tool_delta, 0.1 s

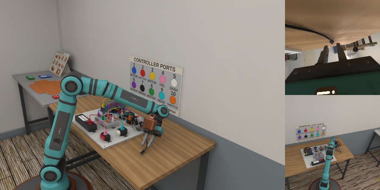R 40 687 1095, -40 59 -70, 87 0 -49, 27. Base. Camera 725, 1 33 94, 100 -3 0

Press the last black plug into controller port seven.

R500500528502500501500 B500500500
